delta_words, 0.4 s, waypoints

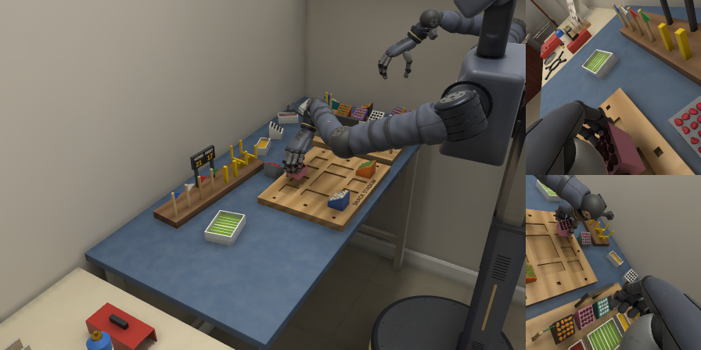R 467 653 1734, 0 100 0, -100 0 -1, 61, tips 15 8 124, 21 84 125, 4 85 125, -13 85 121, -27 87 109. L 84 890 1496, 0 100 0, 65 0 76, 49, tips 15 -15 124, 21 -79 125, 4 -79 125, -13 -79 121, -27 -76 109. Base. Camera 976, -2 53 85, 100 3 0

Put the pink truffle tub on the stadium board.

R right 0 close 1t500500500i500500500m500500500r500500500l500500500 L right 11 down 15 away 10 ccw 6 close 15t500486498i500508499m501505500r500502500l500500500
